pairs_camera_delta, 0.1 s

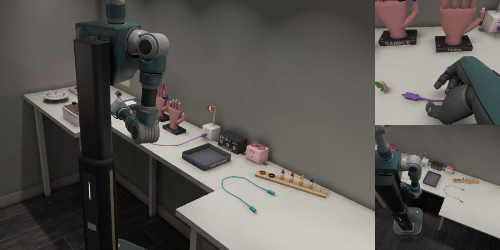R -278 0 1962, -23 54 81, 94 -9 32, 16, tips 15 25 124, 15 69 126, 6 43 74, -10 40 66, -22 39 59. Base. Camera 823, 4 -92 -38

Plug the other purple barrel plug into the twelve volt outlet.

position x=-7 y=-3 z=+9 rotation rx=+0.1 ry=-1.9 rz=-0.7 grip=+1 thumb thumb_x=+0 thumb_y=+0 thumb_z=+0 index index_x=+0 index_y=-1 index_z=+0 middle middle_x=+0 middle_y=+0 middle_z=+0 ring ring_x=+0 ring_y=+0 ring_z=+0 little little_x=+0 little_y=+0 little_z=+0 | base forward=+0 left=+0 turn_left=+0.0
